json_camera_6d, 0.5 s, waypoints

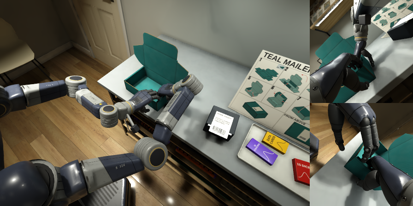R 53 -6 829, 4 53 85, -80 -49 35, 18, tips 15 31 124, 21 63 125, 4 64 125, -12 64 122, -28 66 109. L -12 8 766, 39 17 91, -63 77 13, 59, tips 15 -11 124, 21 -87 125, 4 -83 126, -12 -83 122, -28 -86 109. Base. Camera 1505, -3 -59 -80
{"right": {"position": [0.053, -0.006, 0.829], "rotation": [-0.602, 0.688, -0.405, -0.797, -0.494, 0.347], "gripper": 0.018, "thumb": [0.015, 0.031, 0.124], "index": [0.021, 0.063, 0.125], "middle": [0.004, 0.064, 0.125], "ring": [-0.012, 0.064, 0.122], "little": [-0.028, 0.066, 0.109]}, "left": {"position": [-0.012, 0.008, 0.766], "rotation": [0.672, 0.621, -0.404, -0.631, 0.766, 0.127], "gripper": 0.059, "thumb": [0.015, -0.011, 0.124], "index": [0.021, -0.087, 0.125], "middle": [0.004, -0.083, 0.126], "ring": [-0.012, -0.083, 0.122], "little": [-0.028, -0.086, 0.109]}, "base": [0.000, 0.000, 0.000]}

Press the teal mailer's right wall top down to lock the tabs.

{"right": {"position": [0.055, -0.007, 0.830], "rotation": [-0.603, 0.687, -0.405, -0.796, -0.487, 0.359], "gripper": 0.028, "thumb": [0.015, 0.024, 0.125], "index": [0.021, 0.069, 0.126], "middle": [0.004, 0.069, 0.126], "ring": [-0.013, 0.070, 0.122], "little": [-0.028, 0.072, 0.109]}, "left": {"position": [-0.013, 0.006, 0.768], "rotation": [0.682, 0.619, -0.388, -0.647, 0.759, 0.075], "gripper": 0.045, "thumb": [0.015, -0.011, 0.124], "index": [0.021, -0.060, 0.123], "middle": [0.004, -0.084, 0.126], "ring": [-0.012, -0.083, 0.122], "little": [-0.028, -0.085, 0.109]}, "base": [0.000, 0.000, -0.001]}
